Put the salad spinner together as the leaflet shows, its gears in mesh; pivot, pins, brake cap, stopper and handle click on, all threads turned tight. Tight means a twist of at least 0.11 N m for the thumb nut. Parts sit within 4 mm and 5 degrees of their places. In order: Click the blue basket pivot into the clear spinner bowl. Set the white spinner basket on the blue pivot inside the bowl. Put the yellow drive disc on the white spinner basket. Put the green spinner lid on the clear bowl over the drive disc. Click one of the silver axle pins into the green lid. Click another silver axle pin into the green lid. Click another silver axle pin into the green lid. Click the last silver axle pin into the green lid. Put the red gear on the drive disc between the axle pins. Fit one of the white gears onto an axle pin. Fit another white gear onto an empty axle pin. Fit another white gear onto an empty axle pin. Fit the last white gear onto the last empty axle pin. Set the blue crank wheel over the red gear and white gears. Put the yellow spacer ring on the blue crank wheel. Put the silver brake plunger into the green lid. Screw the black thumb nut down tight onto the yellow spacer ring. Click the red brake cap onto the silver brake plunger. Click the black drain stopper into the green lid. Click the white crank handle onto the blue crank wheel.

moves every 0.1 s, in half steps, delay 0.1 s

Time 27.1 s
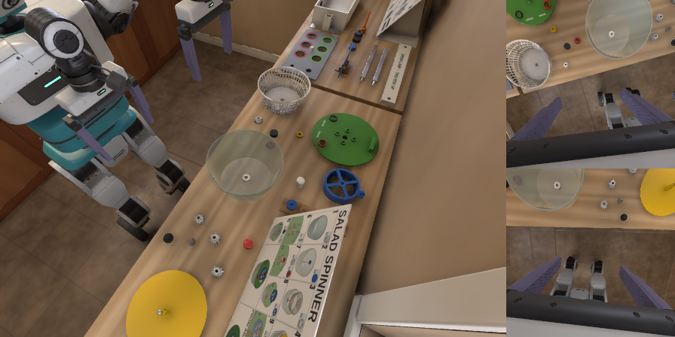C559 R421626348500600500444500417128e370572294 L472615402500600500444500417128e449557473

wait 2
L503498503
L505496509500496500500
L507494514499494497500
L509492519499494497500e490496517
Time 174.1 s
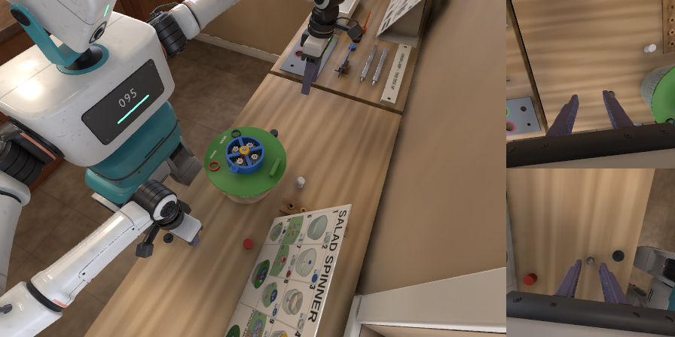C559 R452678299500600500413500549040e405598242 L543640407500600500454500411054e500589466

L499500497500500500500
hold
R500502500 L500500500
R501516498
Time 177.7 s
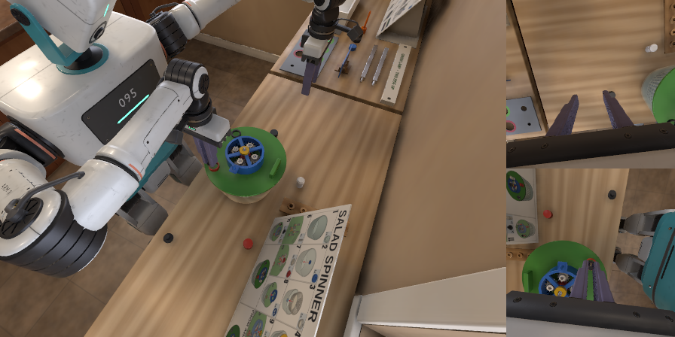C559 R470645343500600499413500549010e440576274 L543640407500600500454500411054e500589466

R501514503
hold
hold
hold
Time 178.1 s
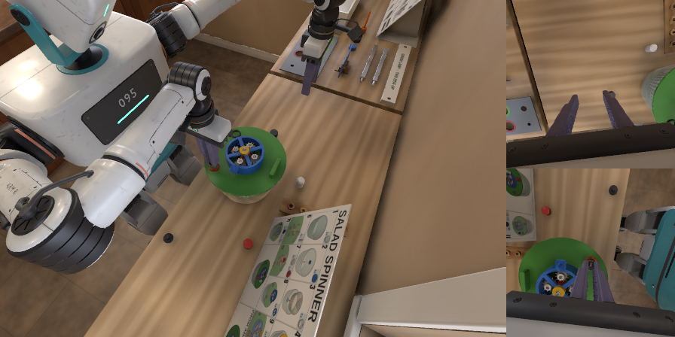C559 R470647343500600500413500549010e440577274 L543640407500600500454500411054e500589466

R502510501
R501518503
R499520502
R500518500
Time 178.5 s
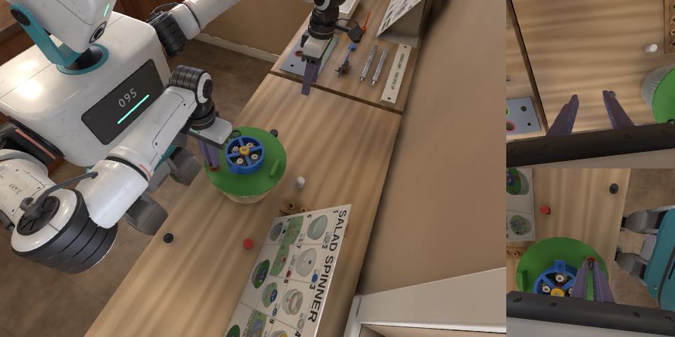C559 R470650344500600500413500549010e441579275 L543640407500600500454500411054e500589466

R500512500
hold
hold
hold
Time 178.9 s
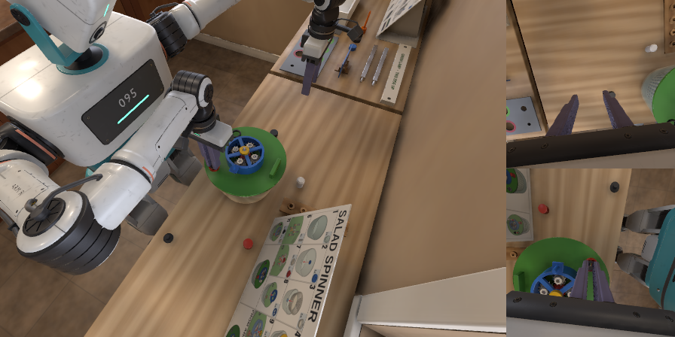C559 R470652344500600500413500549010e441580274 L543640407500600500454500411054e500589466

R500502500
R500506500500500500514
hold
hold
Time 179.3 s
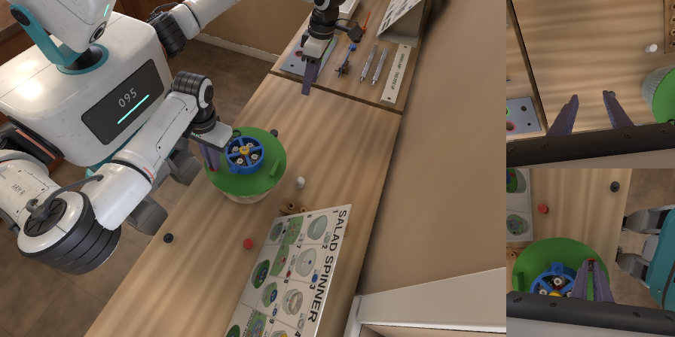C559 R470652344500600500413500549010e441580274 L543640407500600500454500411054e500589466

hold
hold
hold
R500498500 L498502499
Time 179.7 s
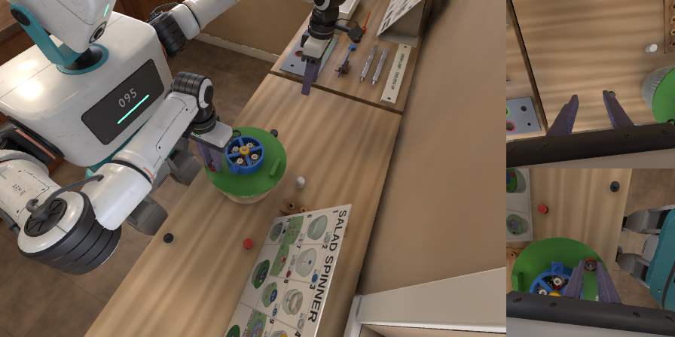C559 R470652344500600500413500549024e441580274 L543640407500600500454500411054e500589466

R501484498 L487516494e495498506
R500470496500500500528 L474534490
R497468479500492500500 L460552486
R493472457500480500500 L449568481
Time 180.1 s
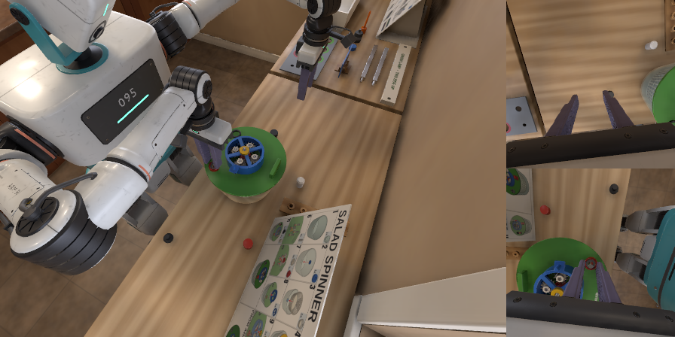C559 R470647341500600500411500546035e440578273 L538648405500600500454500411054e499590468

R488476435500466500500 L443576476
R485478416500454500500 L440580477
R485480407500446500500 L442580478
R484482405499440502500 L447578480
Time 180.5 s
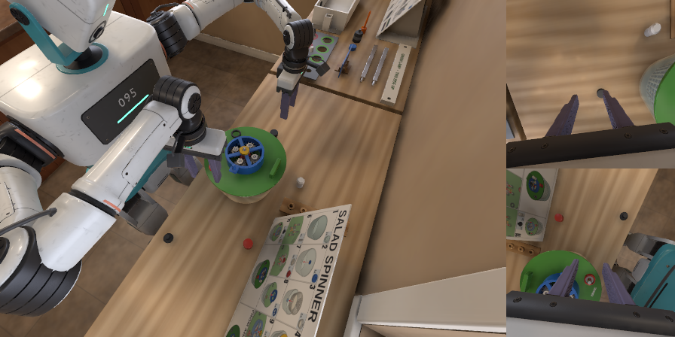C559 R468643327501600500402501520052e432579263 L526663401500600500454500411054e498594470

R483484407499436502500 L461568484
R485486407499434502500e436516451 L472556489e504504495
R486486406498434499500 L485544495
R484488405498436499500 L495530498
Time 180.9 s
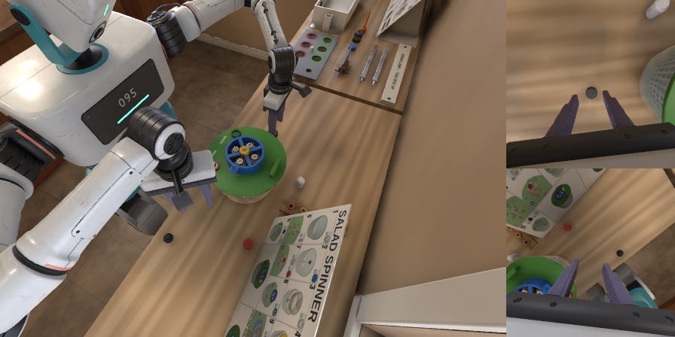C559 R464639303501600501406501466052e414585248 L518678398500600500454500411054e499597469

R484492409497442501500 L498514499
R485496416499452502500 L500504500
R488500429499462502500
R490508445497472501500
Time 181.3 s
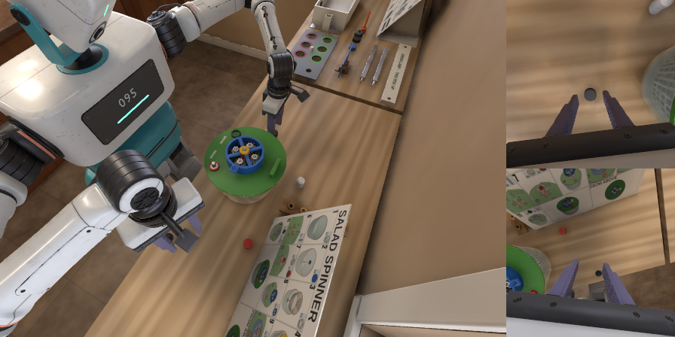C559 R461637286500600501423501436052e404589242 L518680397500600500454500411054e499597468

R496512465498484499500
R498514481
R499510493
R501504498
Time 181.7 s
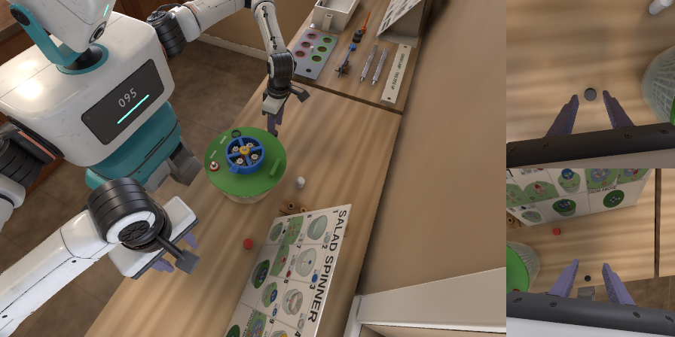C559 R459640279500600501430501428052e398592240 L518680397500600500454500411054e499597468

hold
R500500500
L500502500
L499516502
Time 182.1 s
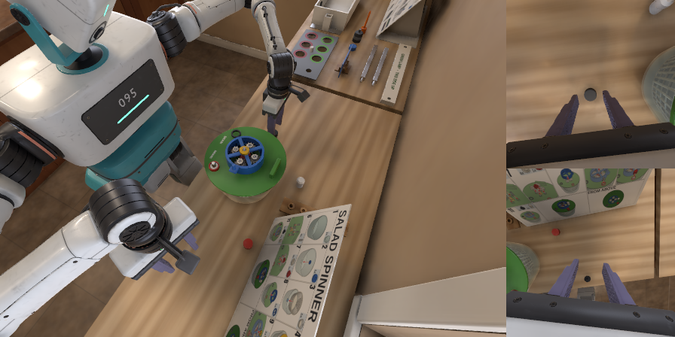C559 R460640279500600500430500428052e398592240 L518680397500600500454500411054e499597468

L499530502
L500532500
L499524502
L500512500
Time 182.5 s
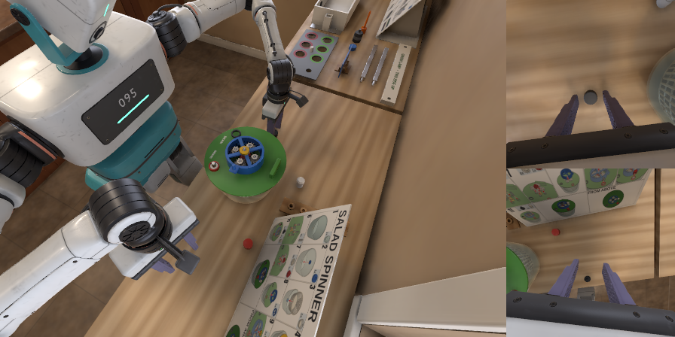C559 R460640279500600500430500429052e398592240 L518687398500600500454500411054e500599468

L500504500
hold
L500500500500500500460
L500500500500500500460
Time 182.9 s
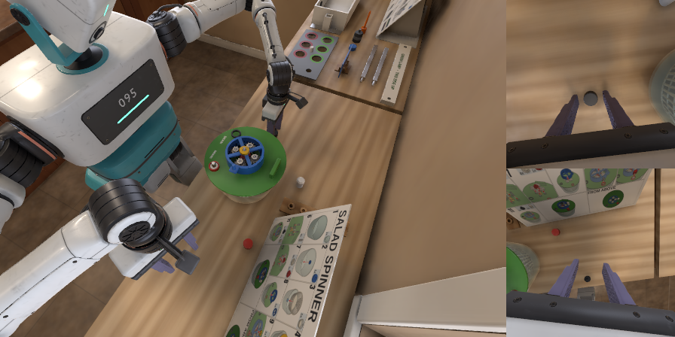C559 R460640279500600500430500429052e398592240 L518687398500600500454500411054e500599468

L500500500500500500460
hold
L500500500500500500468
hold
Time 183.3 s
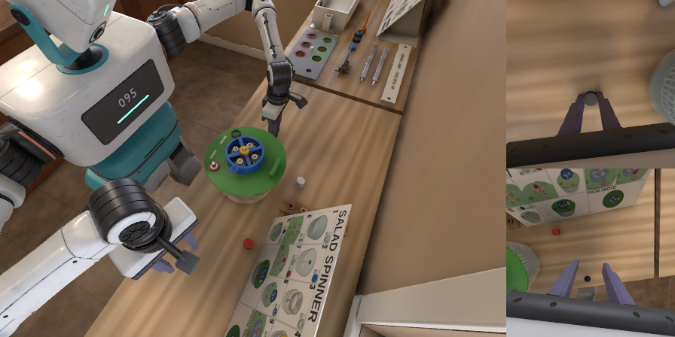C559 R460640279500600500430500429052e398592240 L518687398500600500454500411029e500599468

hold
hold
hold
hold
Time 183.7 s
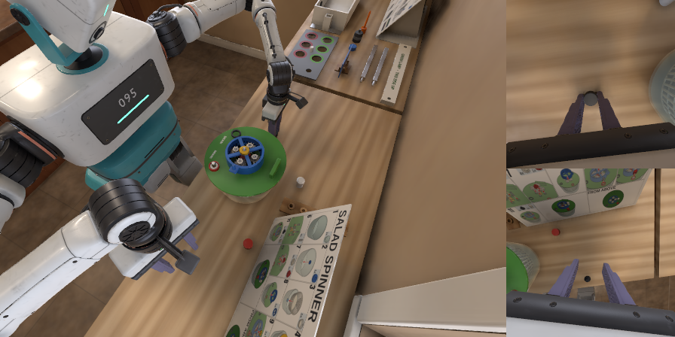C559 R460640279500600500430500429052e398592240 L518687398500600500454500411029e500599468

R510500518503504503540
R518500539509512509540 L500496500
R526500558516522514540e551490519 L500480500
R533500572520532518540 L501460498
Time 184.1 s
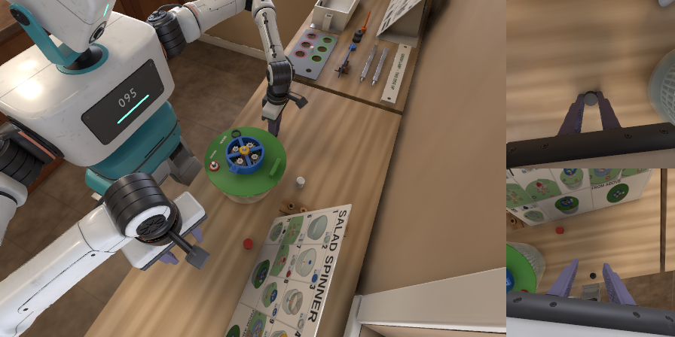C559 R463640287494600507424500435076e405591243 L518685398500600500454500411029e500599468

R535498577527536519540 L498436495500494500500
R532500574529536518535 L496418489500488500500
R531500567531536514500 L494408480500474500500e504470491
R530500564530536511500 L491406472502460501500e513460477
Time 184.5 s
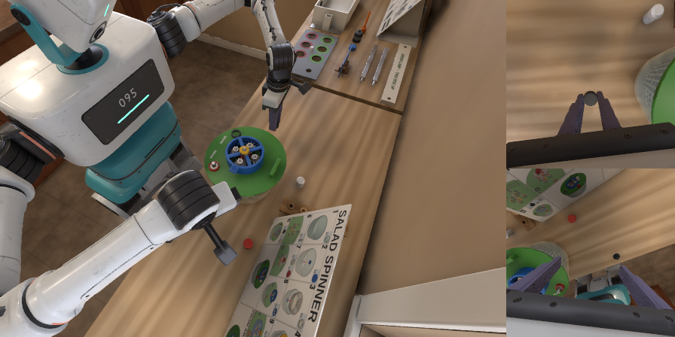C559 R471640303486594531409500459128e416593247 L517668395501600499464500407029e499594468

R527500561531536510500 L487410461502452501500
R526498558532534508500 L485414451499446502500
R525498555531534505500 L480420443499440502500
R525500555530534503500 L475428434500438500500
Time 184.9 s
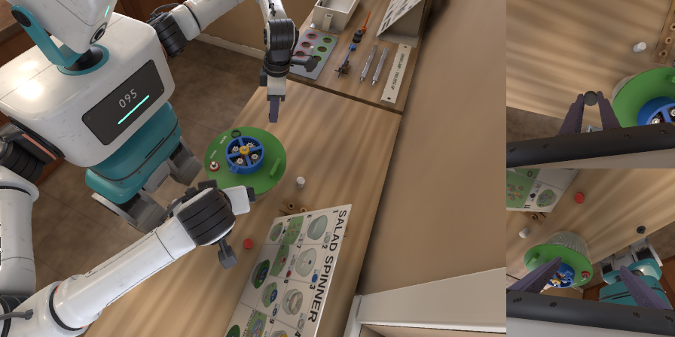C559 R477640317491583555401500485128e417600247 L514649385500600500505500400029e504585459

R526500554530532501500e483528490 L470438427500438500500
R524498553529530500500e477524487 L464444424500436500500
R524500553528530497500 L460448424498438499500e508444429
R523500555528530497500 L454452426497442501500e501442430
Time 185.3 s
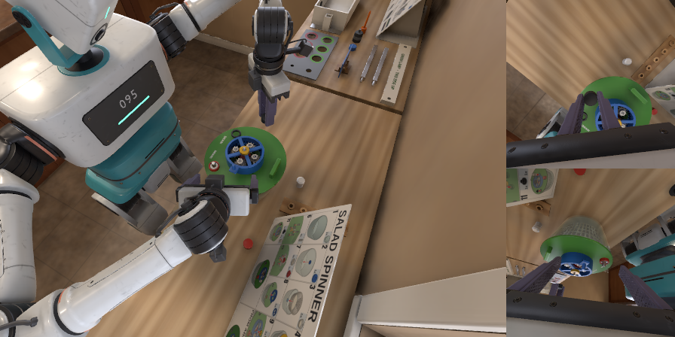C559 R482640327505571570400500507128e414604245 L507637370500600501545501411029e507576447

R526502554527530495500 L450458431497448501500e496446432
R525506555527530495500e482542496 L450468436499456502500e491456437
R527504556526528492500 L457478445499468502500
R528506559524526491500 L464492459498478499500
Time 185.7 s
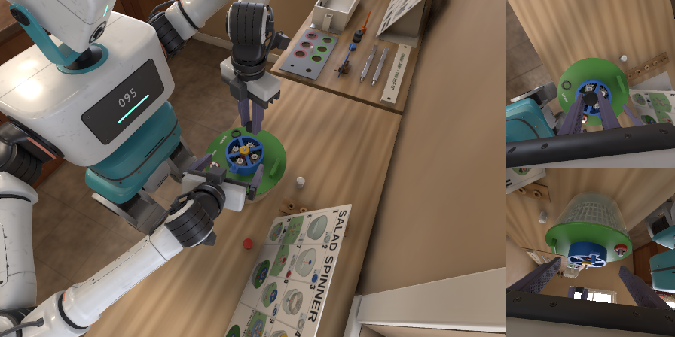C559 R488641341527553581405500532128e409613244 L495628354500600501576501435029e506562428

R527512556519524491500 L479506477498488499500
R521518549517520492500 L492516490
R514528533511512496500
R507536514503504497500 L500504500
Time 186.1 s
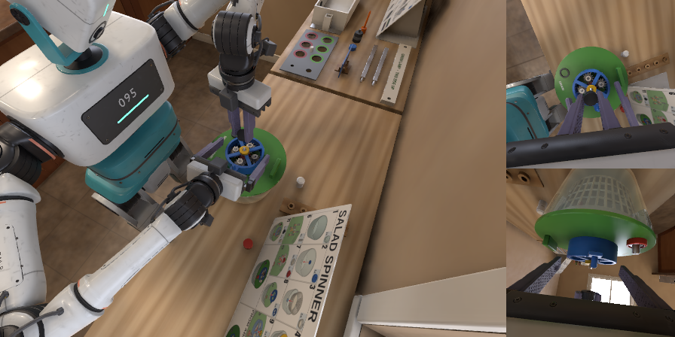C559 R493644351540542582410500545128e410617245 L492630351500600500579500439029e505561425

R504532506
R501526503500500500460
R500514500500500500460
R499506497500500500460
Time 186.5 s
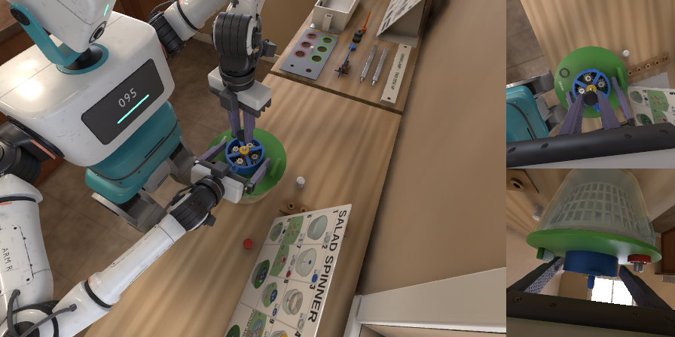C559 R493650353541541582411500545128e410621246 L492630351500600500579500439029e506561425

hold
R500500500500500500460
R500500500500500500490
R500500500500500500490
